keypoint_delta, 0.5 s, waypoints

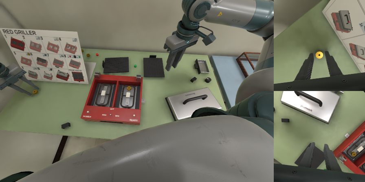R 172 401 363, 0 100 0, -87 0 -49, 30. L -633 558 314, 0 100 0, 52 0 85, 38. Base. Camera 589, 0 87 49, 100 0 0

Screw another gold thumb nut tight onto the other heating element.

R500500500 L501513499499499501499500501 B500500500
